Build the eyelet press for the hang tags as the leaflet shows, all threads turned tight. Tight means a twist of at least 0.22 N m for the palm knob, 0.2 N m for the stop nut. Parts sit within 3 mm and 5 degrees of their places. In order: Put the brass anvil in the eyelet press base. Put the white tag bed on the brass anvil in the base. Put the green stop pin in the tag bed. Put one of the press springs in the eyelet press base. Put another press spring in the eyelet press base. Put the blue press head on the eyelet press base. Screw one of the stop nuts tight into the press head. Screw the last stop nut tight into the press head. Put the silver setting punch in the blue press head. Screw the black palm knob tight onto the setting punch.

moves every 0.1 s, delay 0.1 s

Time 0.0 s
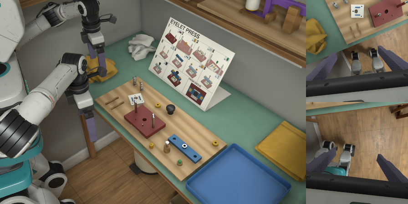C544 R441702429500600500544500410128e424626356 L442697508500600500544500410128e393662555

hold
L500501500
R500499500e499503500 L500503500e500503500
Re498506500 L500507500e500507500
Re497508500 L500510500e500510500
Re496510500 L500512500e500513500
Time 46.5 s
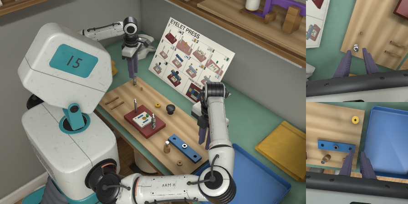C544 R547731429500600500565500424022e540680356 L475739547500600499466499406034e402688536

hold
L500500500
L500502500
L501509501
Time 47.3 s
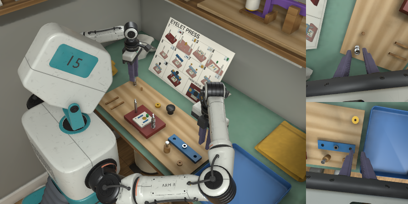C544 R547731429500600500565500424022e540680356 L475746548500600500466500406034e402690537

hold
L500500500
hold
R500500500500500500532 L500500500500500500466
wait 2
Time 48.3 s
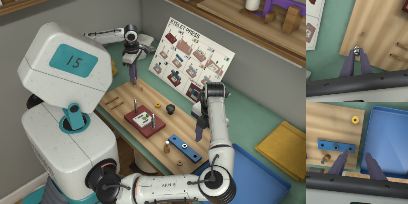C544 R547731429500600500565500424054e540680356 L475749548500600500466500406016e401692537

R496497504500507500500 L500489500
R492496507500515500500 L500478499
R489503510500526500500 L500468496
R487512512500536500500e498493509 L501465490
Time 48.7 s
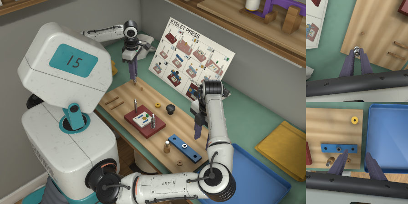C544 R545730431500600500551500414054e540679358 L475742547500600500466500406016e402690537

R485517513500542500500 L502468475
R485517514500543500500 L502473462e503483494
R485518514500543500500 L502478454e504482493
R485518513500544500500 L503480452
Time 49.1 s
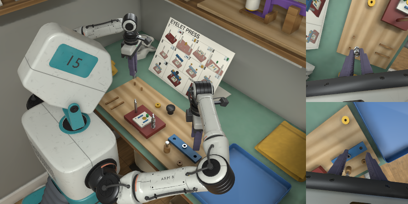C544 R538737437500600499492499400054e540677362 L476729535500600501466501406016e403683535

R485517513501543500500 L503481452
R486516513501541500500e498494512 L503480452e508478489
R489513510501533500500e498494510 L503480452e508475486
R492509507500523500500e498496507 L503481452e511479486
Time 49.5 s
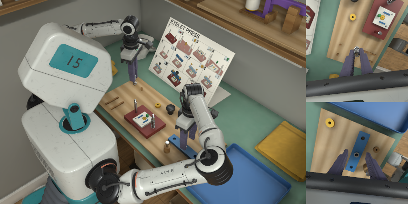C544 R532744443500600499435500424054e539675368 L477720514500600501466501406016e407676531

R496505504500512500500 L503487452e513485487
L502494456
R500500500 L501506471
L501516488
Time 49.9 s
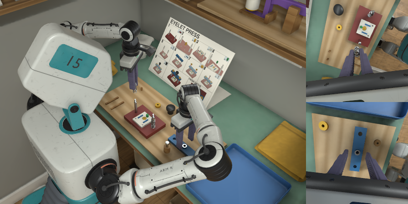C544 R531746444500600499424500435054e539673370 L478716495500600501466501406016e412668525

L501515498
L500508500
L500503500
L500502500
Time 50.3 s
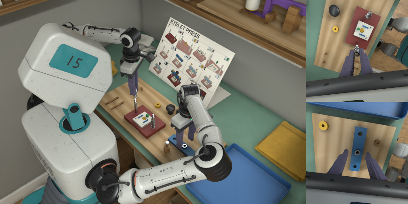C544 R531746444500600499425500434054e539674370 L478721493500600500466500406016e413670526

hold
hold
hold
L500504501
L500508501
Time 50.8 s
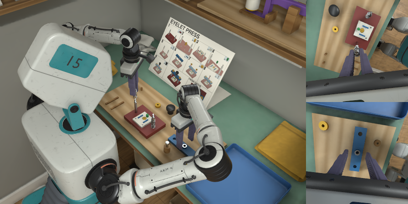C544 R531746444500600499425500434054e539674370 L478721493500600500466500406016e413670526

L500511500
L500513499
L500517500
L500520500e498505504
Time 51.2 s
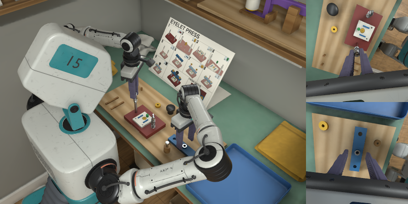C544 R531746444500600499425500434054e539674370 L478727493500600500466500406016e413672527

L500520500
L500520500
L500520500
L500520501
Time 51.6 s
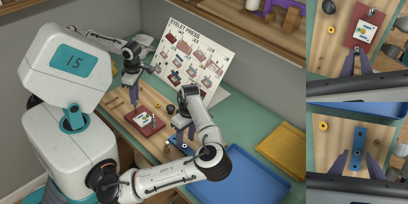C544 R531746444500600499425500434054e539673370 L478736493500600500466500406016e413675529

L500519500
L500516500
L500510500
hold
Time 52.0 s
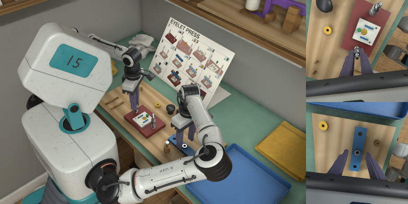C544 R531746444500600499425500434054e539673370 L478743493500600500466500406016e413678530

hold
R500509500500501500500
R500518499
R500522499
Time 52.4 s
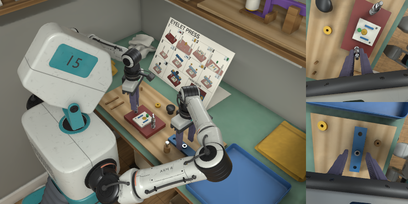C544 R531749444500600499424500435054e539674370 L478743493500600500466500406016e413679531

R500520500
R500512500
hold
R500500500
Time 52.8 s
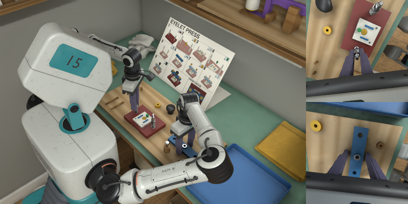C544 R530755444500600499424500435054e540677371 L478743493500600500466500406016e413679531

hold
R500500500500500500460 L500501500500500500512
R500500500500500500460
R500500500500500500460
R500500500500500500460
R500500500500500500490
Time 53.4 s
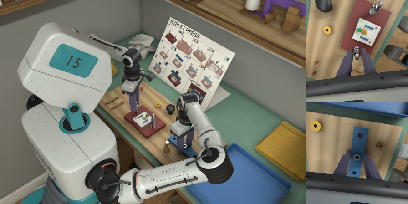C544 R530755444500600499424500435038e540677371 L478743493500600500466500406028e413679531

R500500500500500500490
R500498500500500500490 L500497500
R500488500 L500488500
R500475501 L500477501e497488495
R498462503 L498465504
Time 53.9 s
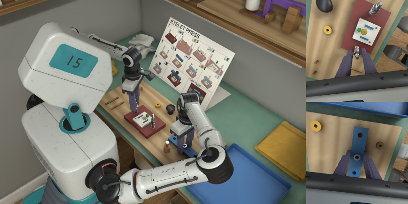C544 R531754444500600499424500435038e540677370 L478741493500600500466500406028e413678530

R495453505e490481502 L494460510
R487454512e488478510 L488468524
R479460519e487479520 L482482536
R471472527500500500500e487482528 L479496542
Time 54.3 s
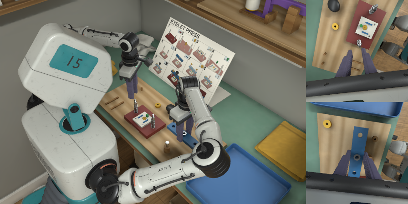C544 R528736446500600500424500435038e536669372 L476726499500600500466500406028e408673529

R466483532e486485533 L479504544
R464492534e485489536 L479507544
R463496535e483491537 L478507544
R463498535e482493537 L479506544
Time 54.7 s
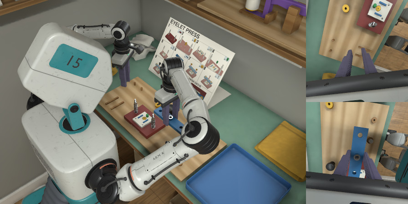C544 R514727459500600499424500435038e530662386 L467727517500600499466499406028e396678534

R463498534e480495537 L479506544
R463498534e478497536 L479507543
R465498532e477499534 L480507541
R474500524e482501525 L484505533
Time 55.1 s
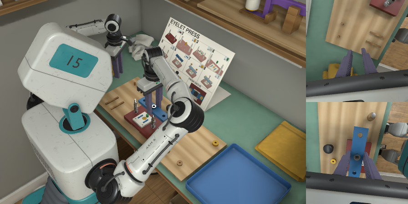C544 R498726474500600499424500435038e521660403 L457729536500600499466499406028e385684536

R484503515e489502515 L489503523
R493503507e496501506 L495501512
R498502502e500500501 L498500504
Re501500499
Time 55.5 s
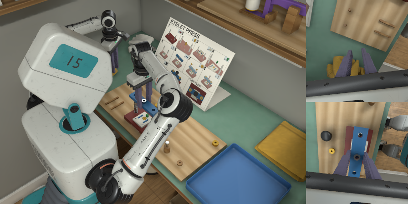C544 R489727482500600500424500435038e515661411 L452731547500600499466499406028e381686536

R501501500
hold
hold
hold
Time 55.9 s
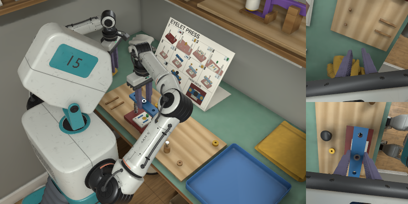C544 R489728482500600500424500435038e515661411 L452731547500600500466500406028e381686536

R500503498
R499507497
R499509498
R500510500
R500510500
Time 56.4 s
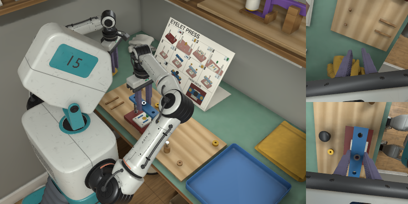C544 R489731481500600500424500435038e516662411 L452731547500600500466500406028e381686536

R500511500
R500511500
R500511500
R500506500500500501500
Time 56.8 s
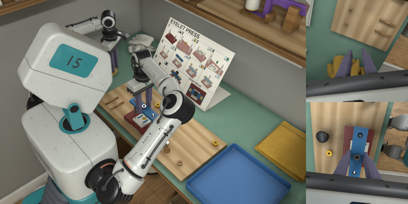C544 R489736481500600500424500435038e517663412 L452731547500600500466500406028e381686536

hold
hold
R500501499500500500511
hold
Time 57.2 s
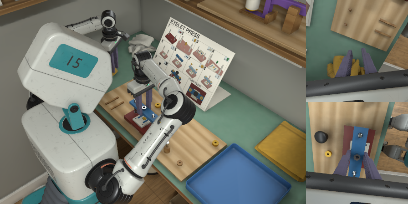C544 R489737481500600500424500435038e517664412 L452731547500600500466500406028e381686536

hold
hold
hold
hold
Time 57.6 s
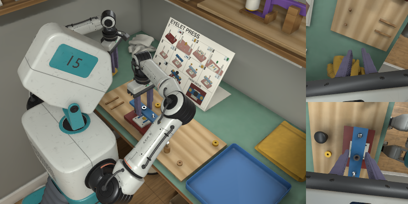C544 R489737481500600500424500435049e518664412 L452731547500600500466500406028e381686536

R500493501
R501481500
R509472496500497500500
R523469491501491500500
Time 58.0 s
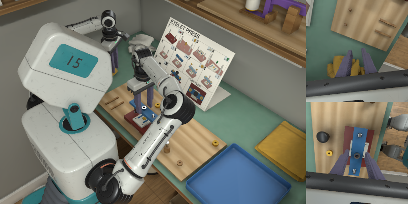C544 R490732481500600500424500435049e517663411 L452731547500600500466500406028e381686536

R535480486500484500500e514499479
R543499482500476500500e522508477
R546513481500471500500e527516476
R547518480500470500500
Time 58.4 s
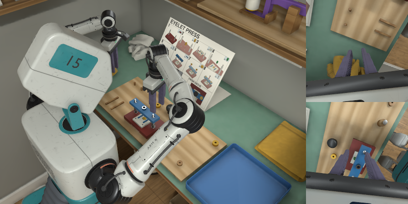C544 R506727474500600500446500416049e523663403 L452731547500600500466500406028e381686536

R547519480500470500500
R547519480500470499500
R547518481500470499500
R546518481499470499500
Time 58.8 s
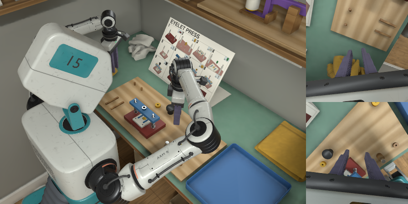C544 R526735466499600501488501401049e535673392 L452731547500600500466500406028e381686536

R546518481499470499500e512516481
R547518481500470499500e510515481
R547518481500470500500e509516483
R546519480500471500500
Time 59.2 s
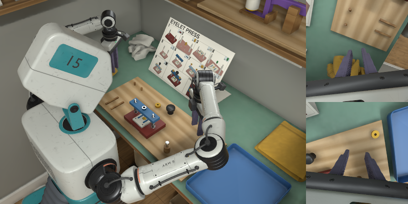C544 R547743458499600500533501405049e541681384 L452731547500600500466500406028e381686536

R541516483500474499500
R531512487500479499500
R519507492500487499500
R508503497500495499500
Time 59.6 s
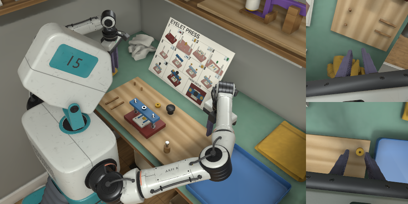C544 R562749451499600500563501422049e544687379 L452731547500600500466500406028e381686536

hold
R500500500
hold
R500503500500500500494
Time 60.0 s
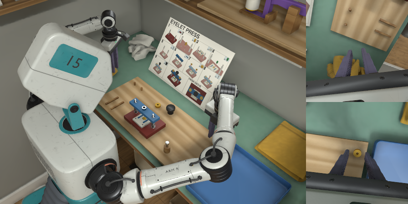C544 R563750451500600500565500424049e544688378 L452731547500600500466500406028e381686536

R499509499
R499514498
R500514499
R500510500
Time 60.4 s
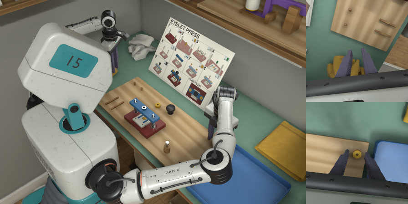C544 R563754450500600500565500424042e544689378 L452731547500600500466500406028e381686536

R500505500
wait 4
R500500500500500500460
R500500500500500500460
R500500500500500500460
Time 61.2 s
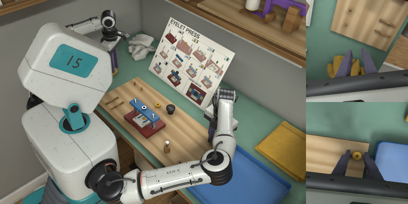C544 R563756450500600500565500424043e545690377 L452731547500600500466500406028e381686536

R500500500500500500468
hold
hold
R498493501500499500500
R495482502
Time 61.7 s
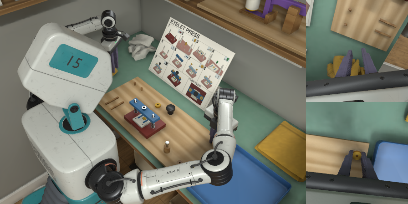C544 R563756450500600500565500424025e545690377 L452731547500600500466500406028e381686536

R485474505500494500500
R470474509500486500500
R459476512500481500500e495486508
R454478514500479500500e493483511
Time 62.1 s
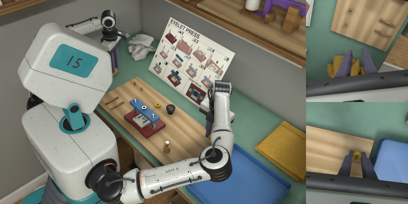C544 R556746452500600500573500431025e543686378 L452731547500600500466500406028e381686536

R453478515500478500500e493485515
R452478515499478501500
R452478515500478501500
R453478515500478500500
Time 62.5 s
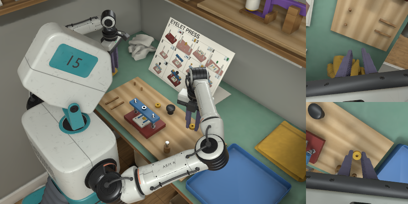C544 R536737458500600500591500458025e540680384 L452731547500600500466500406028e381686536

R453477515500478500500
R453478515500478501500
R452480515500479501500e484486524
R452483514500479501500e482486525
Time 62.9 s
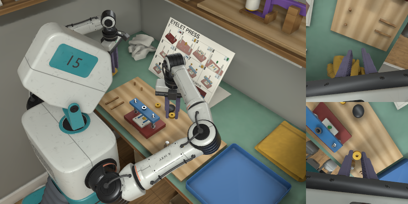C544 R515727465500600500600500491025e535675394 L452731547500600500466500406028e381686536

R462494512500483500500
R479511507
R492517503
R498512500
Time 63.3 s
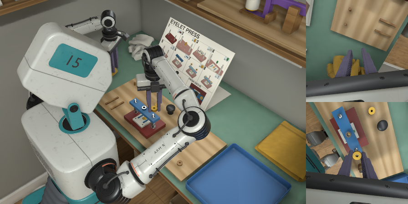C544 R499725470501600499599499514025e530672403 L452731547500600500466500406028e381686536

R500505500
hold
R500501500
hold
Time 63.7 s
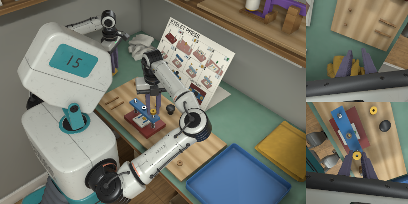C544 R499728470500600500599500513025e530673403 L452731547500600500466500406028e381686536

hold
hold
R500503500
R500505500
R500506500
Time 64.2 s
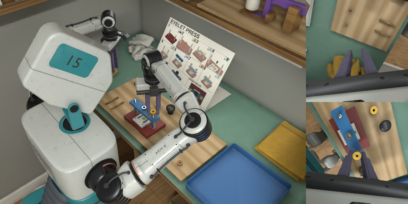C544 R499729470500600500599500513025e531674403 L452731547500600500466500406028e381686536

R500505500501500500500
R500503500
hold
hold
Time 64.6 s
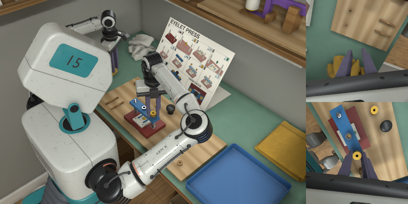C544 R499731470500600501599500513025e531675403 L452731547500600500466500406028e381686536

R500504500
R500506500500503500500
R500505500500522501500
R500501499499543501500e496490496
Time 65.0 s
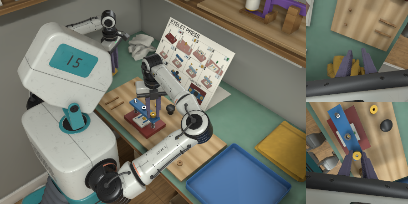C544 R499732470500600501600500508025e532675403 L452731547500600500466500406028e381686536

R500501499499552501500
R500501499500554501500
R500501499500554500500e493486496
R500501499499554501500
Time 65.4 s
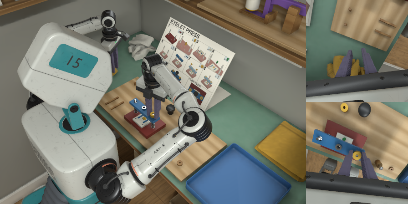C544 R499732470500600501577500436025e530671401 L452731547500600500466500406028e381686536

R500501499500554501500e492485496
R500501499500554500500
R500501499499554500500
R500501500499554500500e488485497
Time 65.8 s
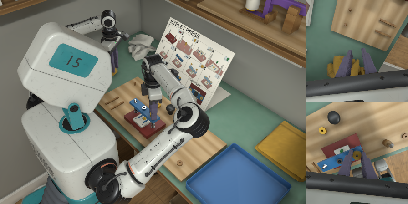C544 R499733470500600501506501400025e526664399 L452731547500600500466500406028e381686536

R500501500500554500500
R500501500500554500500
R500501499499554500500e486485498
R500501500499554500500
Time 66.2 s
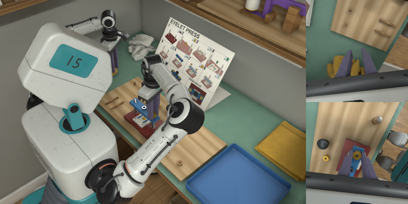C544 R499733470500600501432500427025e522658398 L452731547500600500466500406028e381686536

R500500500499554501500
R500500500500553501500e483484498
R500500500500553500500
R500500500500554500500
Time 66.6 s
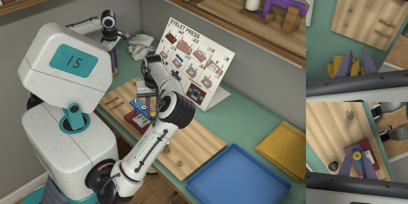C544 R499733470500600500400500498025e515652397 L452731547500600500466500406028e381686536

R500500500500554500500
R500500500500554500500e485491500
R500500500500553500500e493496500
R500500500500553500500e499500500
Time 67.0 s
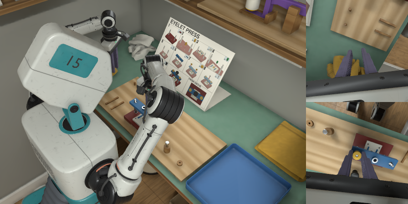C544 R499733470500600501430500572025e507646397 L452731547500600500466500406028e381686536

R500500500500554501500e500500500
R500500500500554501500e498499500
R500500500500554500500e499499500
R500500500500554500500e501501500
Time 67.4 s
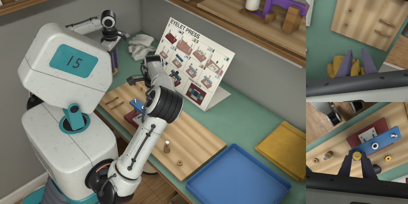C544 R499733470500600501504499600025e506646397 L452731547500600500466500406028e381686536

R500500500500553501500e501500500
R500500500500550501500e497498501
R500500500499532500500
hold
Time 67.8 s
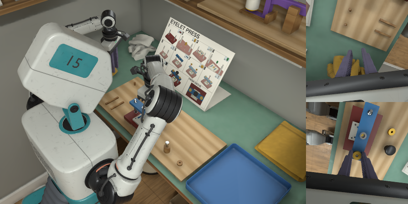C544 R499733470500600501570499571025e506645397 L452731547500600500466500406028e381686536

hold
R500500500500500501500
hold
R500500500500500500510
R500500500500500500509
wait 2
